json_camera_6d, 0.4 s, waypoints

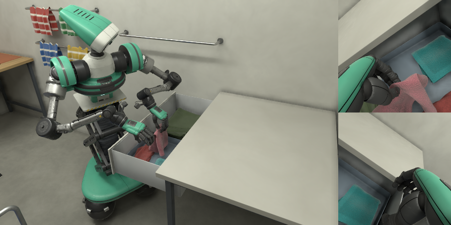R -116 136 1252, 33 80 50, 89 -9 -45, 60, tips 15 10 125, 21 84 126, 4 84 125, -12 85 121, -28 86 109. L -53 98 1449, 0 89 45, -90 -19 39, 2, tips 12 -41 123, 21 -57 126, 3 -59 126, -12 -52 122, -28 -52 109. Base. Camera 976, -4 -87 -50
{"right": {"position": [-0.116, 0.136, 1.252], "rotation": [0.318, -0.593, 0.740, 0.887, -0.089, -0.453], "gripper": 0.060, "thumb": [0.015, 0.010, 0.125], "index": [0.021, 0.084, 0.126], "middle": [0.004, 0.084, 0.125], "ring": [-0.012, 0.085, 0.121], "little": [-0.028, 0.086, 0.109]}, "left": {"position": [-0.053, 0.098, 1.449], "rotation": [-0.431, 0.404, -0.807, -0.902, -0.190, 0.387], "gripper": 0.002, "thumb": [0.012, -0.041, 0.123], "index": [0.021, -0.057, 0.126], "middle": [0.003, -0.059, 0.126], "ring": [-0.012, -0.052, 0.122], "little": [-0.028, -0.052, 0.109]}, "base": [0.000, 0.000, 0.000]}

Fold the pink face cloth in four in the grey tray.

{"right": {"position": [-0.116, 0.136, 1.252], "rotation": [0.318, -0.593, 0.740, 0.887, -0.089, -0.453], "gripper": 0.060, "thumb": [0.015, 0.009, 0.125], "index": [0.021, 0.084, 0.125], "middle": [0.004, 0.084, 0.125], "ring": [-0.012, 0.085, 0.121], "little": [-0.028, 0.086, 0.109]}, "left": {"position": [-0.047, 0.118, 1.461], "rotation": [-0.363, 0.449, -0.817, -0.931, -0.155, 0.329], "gripper": 0.000, "thumb": [0.016, -0.054, 0.119], "index": [0.020, -0.048, 0.123], "middle": [0.004, -0.052, 0.123], "ring": [-0.012, -0.051, 0.121], "little": [-0.028, -0.052, 0.109]}, "base": [0.000, 0.000, 0.000]}
